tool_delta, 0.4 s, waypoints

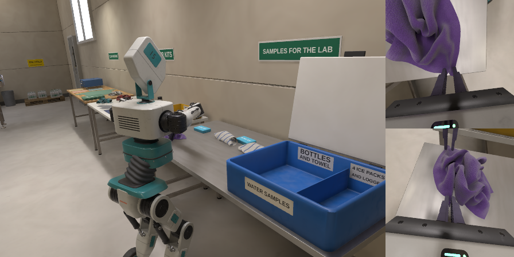R -214 667 2040, -31 82 49, 85 0 53, 7. L -368 671 2228, 1 100 1, -85 1 -53, 19. Base. Camera 687, -2 28 96, 100 7 0

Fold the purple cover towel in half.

R498500501500499500497 L499500504499500500494 B500500500
